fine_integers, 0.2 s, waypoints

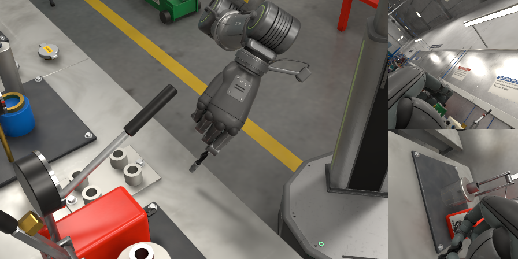R 515 -508 148, -8 -41 -91, 98 -21 0, 1, tips 21 42 127, 22 67 129, 7 54 74, -12 51 66, -26 50 61. L 631 333 194, 83 -56 3, -49 -76 -43, 114, tips 18 13 147, 25 -124 148, 5 -124 149, -15 -125 145, -33 -123 122. Camera 1212 -440 855, -71 -10 -69, -13 99 -1
51492,-50781,14786,21940,17771,-4828,66,2102,4227,12691,2209,6749,12882,725,5398,7426,-1202,5099,6633,-2636,5013,6051,63081,33276,19359,18317,-10466,21776,11420,1790,1258,14702,2510,-12407,14843,475,-12448,14911,-1494,-12526,14466,-3343,-12296,12239

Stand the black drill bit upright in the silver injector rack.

48416,-54513,16320,22831,17623,-3942,21,2161,4721,12483,2309,6149,12582,726,5402,7420,-1240,5056,6646,-2593,5016,6072,63010,33214,19409,18313,-10469,21788,11420,1790,1258,14702,2509,-12407,14843,475,-12448,14911,-1494,-12526,14466,-3343,-12296,12239
